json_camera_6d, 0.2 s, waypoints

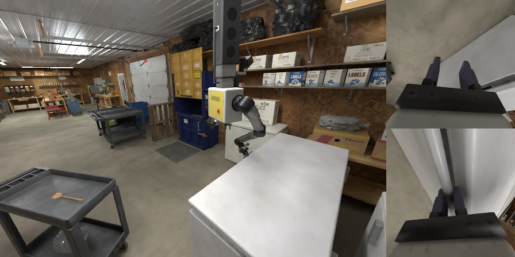R 578 291 1626, 44 88 -17, 52 -41 -75, 16. L 477 2 2066, 4 95 32, 99 0 -13, 42. Base. Camera 1072, -4 -95 -32
{"right": {"position": [0.578, 0.291, 1.626], "rotation": [0.728, -0.245, 0.641, 0.522, -0.408, -0.749], "gripper": 0.016}, "left": {"position": [0.477, 0.002, 2.066], "rotation": [0.120, -0.318, 0.940, 0.992, 0.000, -0.127], "gripper": 0.042}, "base": [0.000, 0.000, 0.000]}

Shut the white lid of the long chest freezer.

{"right": {"position": [0.577, 0.314, 1.634], "rotation": [0.724, -0.247, 0.644, 0.526, -0.407, -0.747], "gripper": 0.000}, "left": {"position": [0.477, 0.003, 2.065], "rotation": [0.120, -0.318, 0.941, 0.992, -0.001, -0.127], "gripper": 0.042}, "base": [0.000, 0.000, 0.000]}
